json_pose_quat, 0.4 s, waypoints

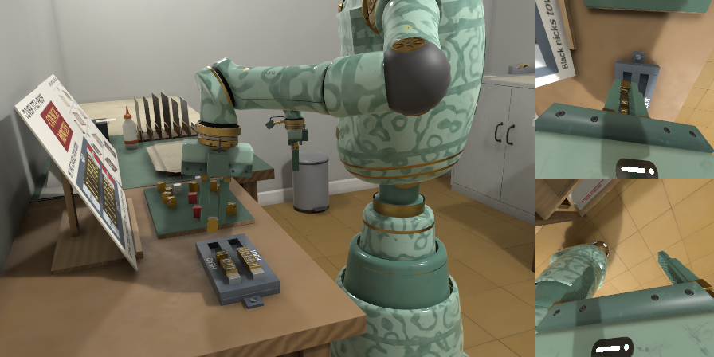R 250 -442 745, 0 1 -100, -1 -100 -1, 110. L 400 413 894, 14 5 -99, -97 -19 -15, 16. Base. Camera 271 1151 1181, 5 -95 -29, -100 -3 -5
{"right": {"position": [0.250, -0.442, 0.745], "rotation": [0.005, -1.000, 0.003, 0.000], "gripper": 0.110}, "left": {"position": [0.400, 0.413, 0.894], "rotation": [0.065, -0.772, 0.631, -0.037], "gripper": 0.016}, "base": [0.000, 0.000, 0.000]}

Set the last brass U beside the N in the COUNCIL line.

{"right": {"position": [0.250, -0.443, 0.745]}, "left": {"position": [0.387, 0.447, 0.886], "rotation": [0.074, -0.819, 0.567, -0.046], "gripper": 0.000}}
